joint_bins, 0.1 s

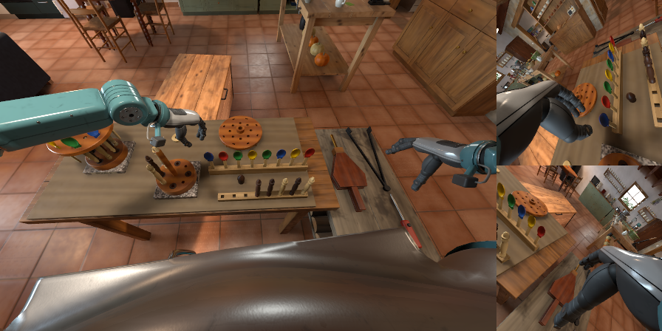R joints -37 45 50 130 62 -73 2, 295 -469 266, 0 0 -100, 100 0 0, 96, tips 15 -12 123, 21 106 124, 4 106 125. L joints 84 44 -97 105 70 -44 16, 483 116 251, 1 1 -100, -63 77 0, 28, tips 14 -25 124, 21 -68 126, 4 -68 125. Torso joints 421. Base. Camera 103 -9 682, 52 -7 -85, -13 -99 0

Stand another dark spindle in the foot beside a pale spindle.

128 128 128 128 128 128 128 255 128 128 128 128 128 128 128 128 128 121 119 130 137 102 114 162 75 128 128 128 128 128 128 128 128 128 128 128 128 128
